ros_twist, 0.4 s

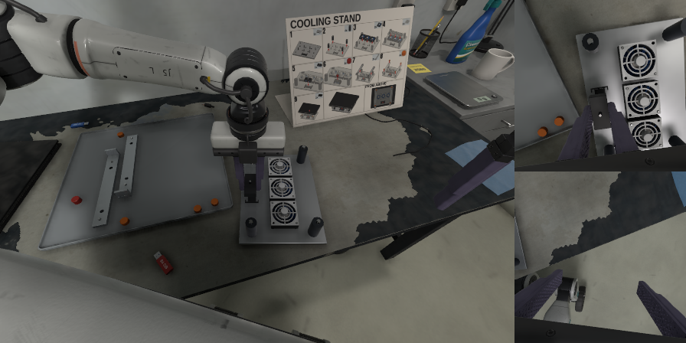R 392 -295 168, 0 0 -100, 0 -100 0, 128. L 422 108 54, -1 0 -100, 25 -97 0, 27. Base. Head 15 52. Camera 143 19 469, 60 16 -78, 25 -97 0

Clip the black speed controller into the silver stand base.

right_twist: {linear: {x: 0.000, y: 0.000, z: 0.000}, angular: {x: 0.00, y: 0.00, z: 0.00}}
right_gripper: {position: 0.128}
left_twist: {linear: {x: 0.004, y: -0.002, z: -0.019}, angular: {x: -0.01, y: -0.01, z: 0.00}}
left_gripper: {position: 0.017}
cmd_vel: {linear: {x: 0.000, y: 0.000}, angular: {z: 0.000}}
head: {pan: 0.00, tilt: 0.00}
